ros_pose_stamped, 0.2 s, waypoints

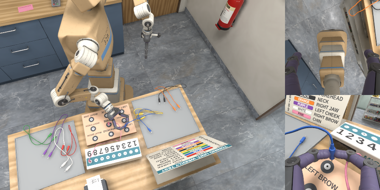R 227 -523 93, 68 -64 -36, -67 -74 7, 5, tips 0 -12 129, 0 10 130. L 346 -19 266, 0 0 -100, 0 -100 0, 126, tips 0 75 146, 0 -74 147. Base. Camera 293 -951 1310, 3 48 -88, 100 1 3
right_pose: {position: {x: 0.2270, y: -0.5226, z: 0.0927}, orientation: {x: 0.776, y: -0.274, z: 0.518, w: 0.231}}
right_gripper: {position: 0.0051}
right_thumb: {thumb_x: 0.0000, thumb_y: -0.0117, thumb_z: 0.1286}
right_index: {index_x: 0.0000, index_y: 0.0100, index_z: 0.1298}
left_pose: {position: {x: 0.3460, y: -0.0185, z: 0.2661}, orientation: {x: -1.000, y: 0.000, z: 0.001, w: 0.001}}
left_gripper: {position: 0.1261}
left_thumb: {thumb_x: 0.0000, thumb_y: 0.0746, thumb_z: 0.1460}
left_index: {index_x: 0.0000, index_y: -0.0740, index_z: 0.1466}
base: {forward: 0.0000, left: 0.0000, turn_left: 0.000}

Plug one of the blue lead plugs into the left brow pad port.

right_pose: {position: {x: 0.2234, y: -0.5218, z: 0.0763}, orientation: {x: 0.758, y: -0.299, z: 0.538, w: 0.217}}
right_gripper: {position: 0.0000}
right_thumb: {thumb_x: 0.0000, thumb_y: 0.0013, thumb_z: 0.1206}
right_index: {index_x: 0.0000, index_y: -0.0110, index_z: 0.1148}
left_pose: {position: {x: 0.3465, y: -0.0185, z: 0.2659}, orientation: {x: -1.000, y: 0.000, z: 0.000, w: 0.000}}
base: {forward: 0.0002, left: 0.0001, turn_left: 0.000}
